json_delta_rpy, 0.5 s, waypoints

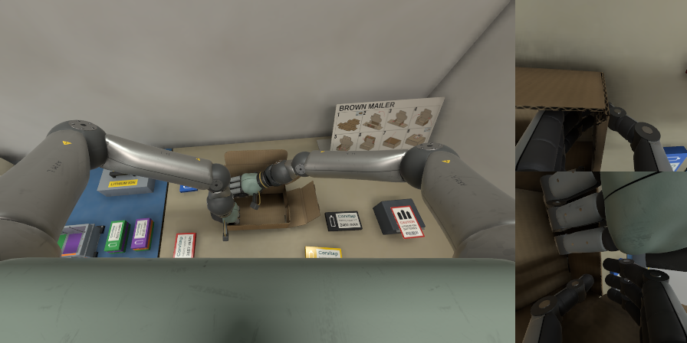R 441 102 91, -5 78 -62, -4 62 79, 14, tips 0 -19 146, 23 12 144, 0 13 144, -23 14 145. L 368 117 34, 12 6 -99, -5 100 6, 4, tips 0 7 145, 23 -15 149, 0 -15 148, -23 -14 148. Base. Head 0 60. Camera 123 0 813, 50 0 -87, 0 -100 0

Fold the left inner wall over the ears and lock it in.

{"right": {"position": {"x": 1.7, "y": -0.5, "z": -10.0}, "rotation": {"roll": 0.5, "pitch": 0.6, "yaw": -0.4}, "grip": 0.17, "thumb": {"thumb_x": 0.0, "thumb_y": -1.2, "thumb_z": -0.8}, "index": {"index_x": 0.0, "index_y": 6.4, "index_z": 2.3}, "middle": {"middle_x": 0.0, "middle_y": 5.4, "middle_z": 2.3}, "ring": {"ring_x": 0.0, "ring_y": 4.7, "ring_z": 1.3}}, "left": {"position": {"x": -0.3, "y": 0.3, "z": -0.1}, "rotation": {"roll": 0.1, "pitch": 0.0, "yaw": 0.1}, "grip": 0.00, "thumb": {"thumb_x": 0.0, "thumb_y": -12.4, "thumb_z": -5.7}, "index": {"index_x": 0.0, "index_y": 10.8, "index_z": -3.8}, "middle": {"middle_x": 0.0, "middle_y": 11.5, "middle_z": -4.4}, "ring": {"ring_x": 0.0, "ring_y": 10.5, "ring_z": -3.7}}}
